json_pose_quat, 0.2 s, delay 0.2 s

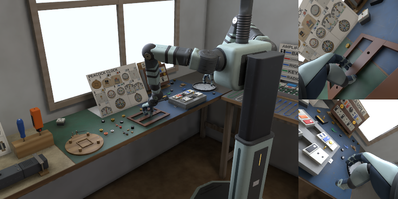R 502 -190 115, 0 0 -100, 99 10 0, 52, tips 13 7 104, 20 72 105, 5 72 105, -8 34 55. L 449 348 17, 0 -1 -100, -96 -27 0, 23, tips 12 -22 104, 19 -58 105, 5 -58 104, -8 -34 52. Base. Camera -911 1069 800, 81 -43 -40, -48 -88 -2
{"right": {"position": [0.502, -0.190, 0.115], "rotation": [0.002, -0.670, -0.743, -0.001], "gripper": 0.052, "thumb": [0.013, 0.007, 0.104], "index": [0.020, 0.072, 0.105], "middle": [0.005, 0.072, 0.105], "ring": [-0.008, 0.034, 0.055]}, "left": {"position": [0.449, 0.348, 0.017], "rotation": [0.004, 0.798, -0.603, 0.002], "gripper": 0.023, "thumb": [0.012, -0.022, 0.104], "index": [0.019, -0.058, 0.105], "middle": [0.005, -0.058, 0.104], "ring": [-0.008, -0.034, 0.052]}, "base": [0.000, 0.000, 0.000]}

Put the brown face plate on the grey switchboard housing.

{"right": {"position": [0.501, -0.190, 0.116], "rotation": [0.002, -0.670, -0.742, -0.002]}, "left": {"position": [0.449, 0.348, 0.080], "rotation": [0.002, 0.798, -0.603, 0.002], "gripper": 0.009, "thumb": [0.016, -0.053, 0.090], "index": [0.018, -0.043, 0.100], "middle": [0.004, -0.043, 0.098], "ring": [-0.008, -0.034, 0.050]}}
